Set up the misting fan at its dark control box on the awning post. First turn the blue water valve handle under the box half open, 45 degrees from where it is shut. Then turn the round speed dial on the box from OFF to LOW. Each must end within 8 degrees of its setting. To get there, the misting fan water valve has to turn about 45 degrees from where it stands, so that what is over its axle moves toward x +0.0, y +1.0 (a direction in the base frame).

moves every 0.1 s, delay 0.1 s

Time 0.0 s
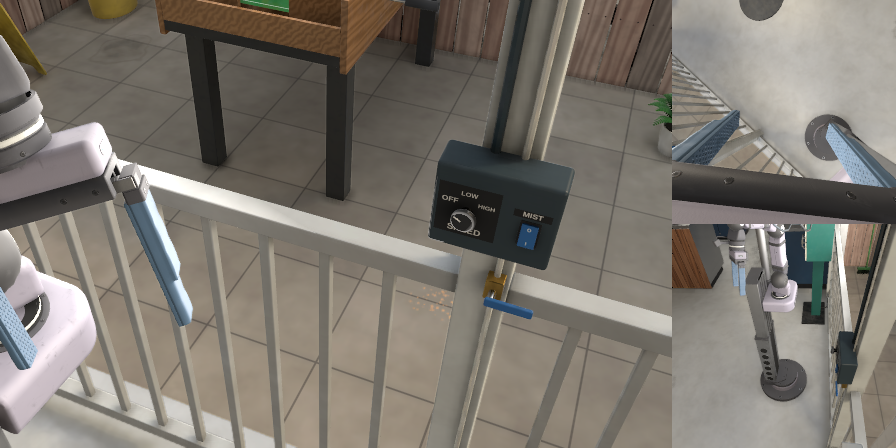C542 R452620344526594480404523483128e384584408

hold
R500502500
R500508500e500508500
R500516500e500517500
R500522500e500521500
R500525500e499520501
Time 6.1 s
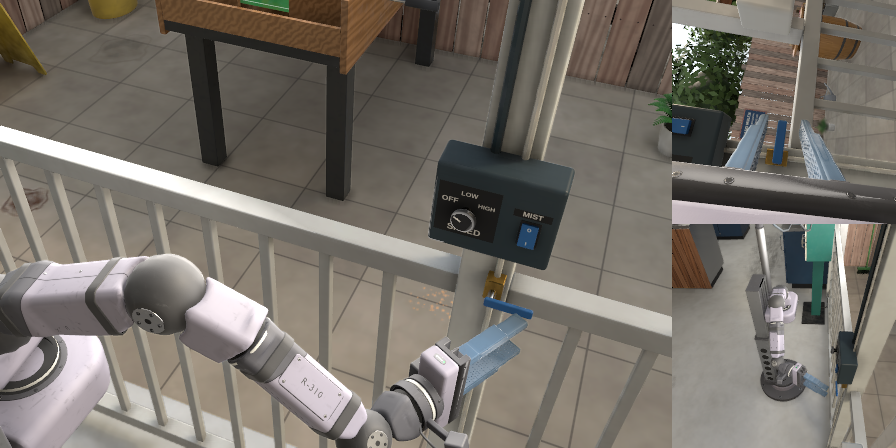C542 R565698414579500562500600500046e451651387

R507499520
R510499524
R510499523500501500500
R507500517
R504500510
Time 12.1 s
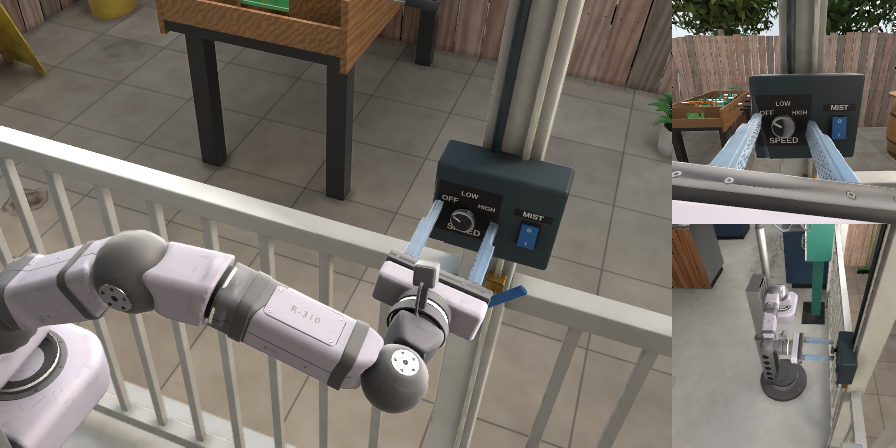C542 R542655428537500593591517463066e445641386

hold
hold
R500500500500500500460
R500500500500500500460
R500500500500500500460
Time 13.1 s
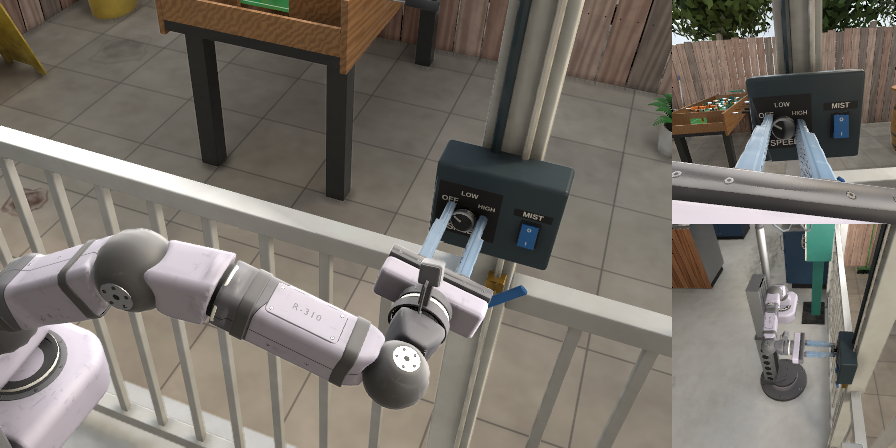C542 R542655428537500593590526464033e445641386

R500500500513500529500
R500500500514500532500
R500500500514500533500
R500500500514500532500
R500500500513500529500
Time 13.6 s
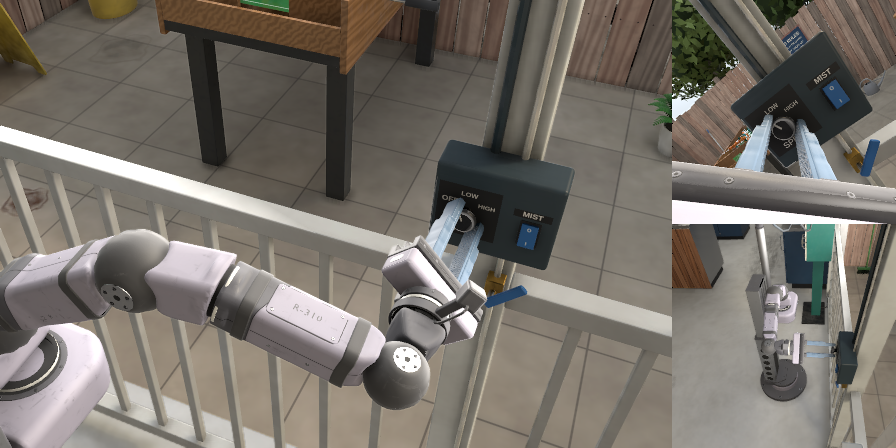C542 R543655428537500593558578477033e445641386

R500499500510500522500
R500499500507500515500
R500499500504500508500
hold
hold
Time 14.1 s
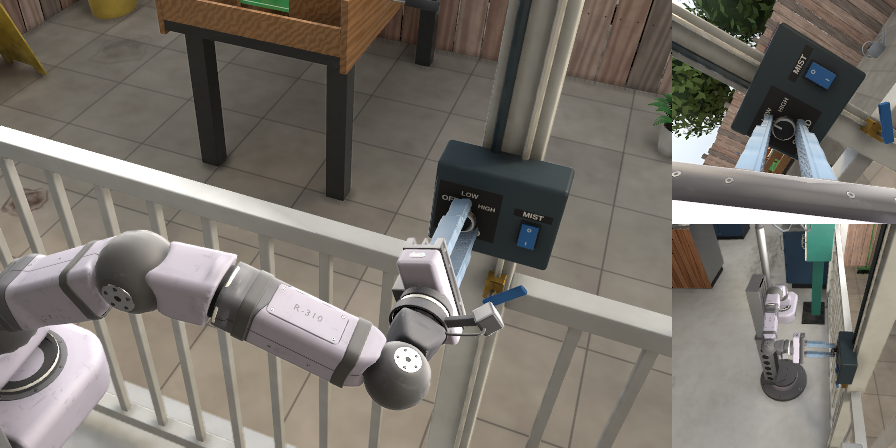C542 R543656428537500593531594488033e445641386

hold
hold
hold
R500498500
hold
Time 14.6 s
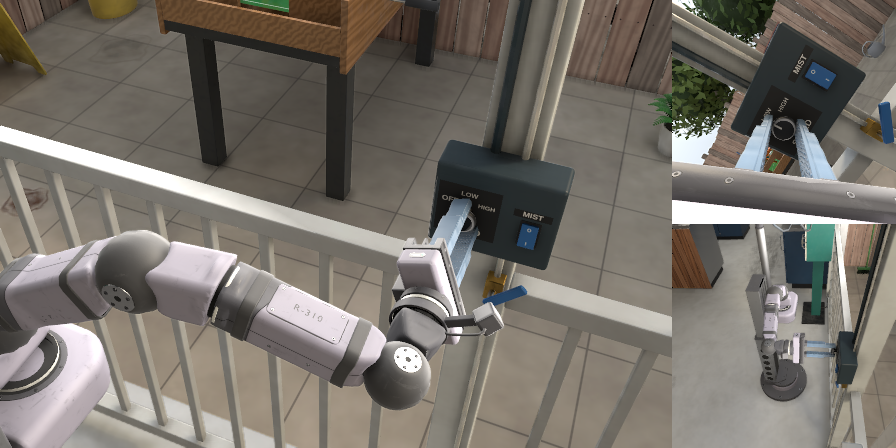C542 R543656428537500593531594487033e445641386

hold
hold
hold
hold
R500498500500501500532
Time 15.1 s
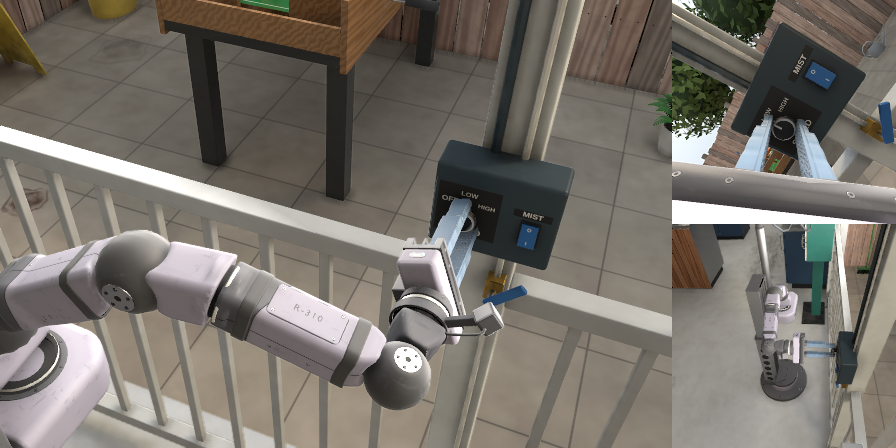C542 R543656428537500593531594487033e445641386

hold
hold
hold
hold
hold
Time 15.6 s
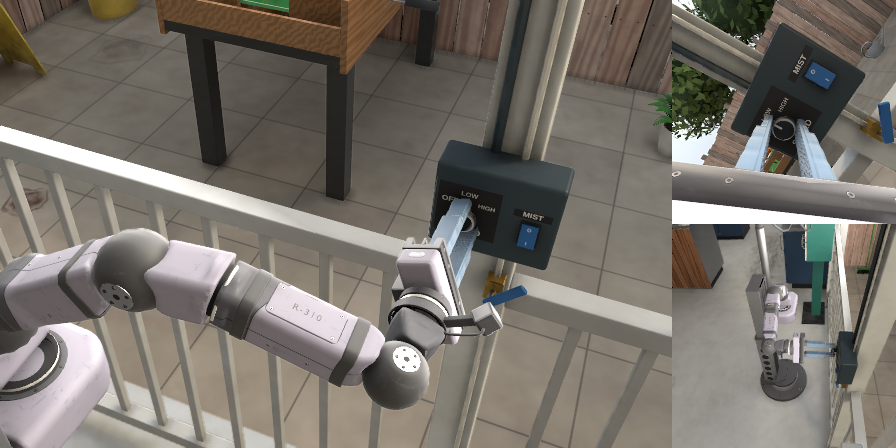C542 R543655428538500593531594488041e445641386

hold
hold
R499502498
R495501491
R492500481498500501500
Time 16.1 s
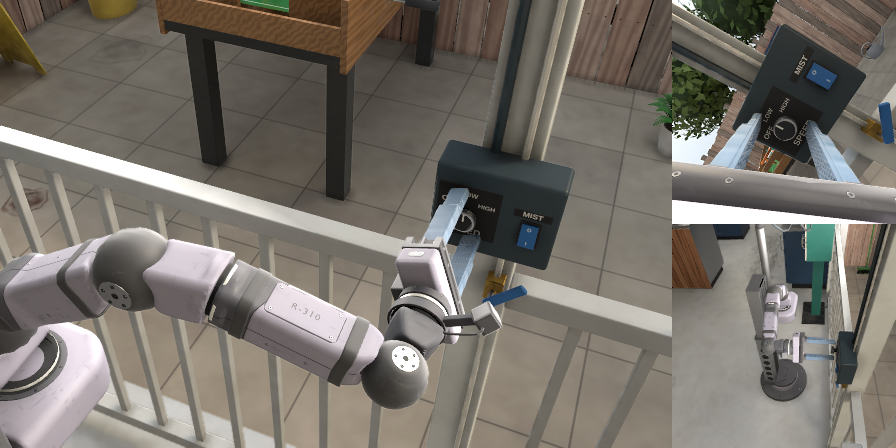C542 R542655428538500593531594487065e445641386

R488501470493500503500
R486501465489500505540
R486500466487500506540
R488499473488500505540
R492499481491500503533
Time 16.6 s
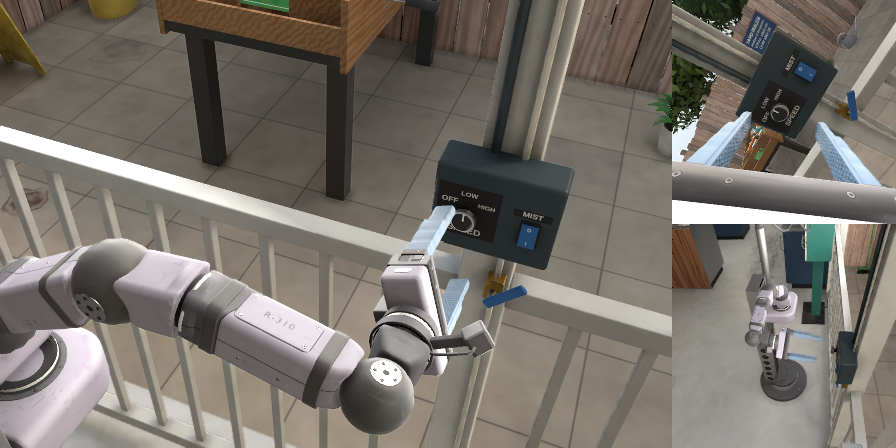C542 R535655410537521591524592469105e440639379

R496499490495500502500
R499500496498500501500
R500500499
R500500500
hold
